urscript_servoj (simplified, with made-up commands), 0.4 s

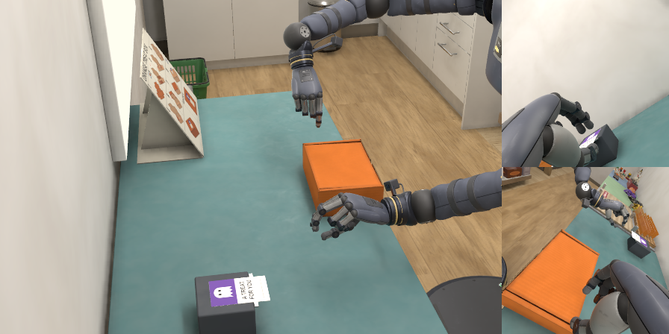R joints 80 33 -86 73 116 -68 -56, 567 -98 161, -10 1 -99, 0 100 1, 23, tips 15 20 125, 15 73 125, 6 44 74, -10 40 66, -22 39 59. L joints 59 61 -100 97 -48 -59 131, 631 351 122, 80 10 -59, -58 -6 -81, 21, tips 15 -29 124, 23 -65 125, 6 -66 125, -10 -41 65, -21 -39 58. Torso joints 745. Base. Camera 842 1507 952, -5 -87 -50, -100 8 -4
right: servoj([1.3917, 0.5773, -1.4980, 1.2802, 2.0291, -1.1799, -0.9756])
right: rq_move(194)
right: set_thumb([0.015, 0.020, 0.125])
right: set_index([0.015, 0.073, 0.125])
right: set_middle([0.006, 0.044, 0.074])
right: set_ring([-0.010, 0.040, 0.066])
right: set_little([-0.022, 0.039, 0.059])
left: servoj([1.0234, 1.0696, -1.7407, 1.7000, -0.8372, -1.0352, 2.2826])
left: rq_move(199)
left: set_thumb([0.015, -0.029, 0.124])
left: set_index([0.023, -0.065, 0.125])
left: set_middle([0.006, -0.066, 0.125])
left: set_ring([-0.010, -0.041, 0.065])
left: set_little([-0.021, -0.039, 0.058])
set_torso([0.745])
set_base([0.000, 0.000, 0.0000])

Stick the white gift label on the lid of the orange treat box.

right: servoj([1.3918, 0.5766, -1.4977, 1.2783, 2.0300, -1.1815, -0.9763])
right: rq_move(196)
right: set_thumb([0.015, 0.021, 0.125])
right: set_little([-0.021, 0.039, 0.059])
left: servoj([0.9798, 0.9747, -1.6917, 1.3181, -1.0366, -0.9588, 2.5727])
left: rq_move(185)
left: set_thumb([0.015, -0.026, 0.124])
left: set_index([0.023, -0.067, 0.125])
left: set_middle([0.006, -0.068, 0.125])
left: set_ring([-0.010, -0.040, 0.066])
left: set_little([-0.021, -0.039, 0.060])
set_base([0.000, 0.000, 0.0001])
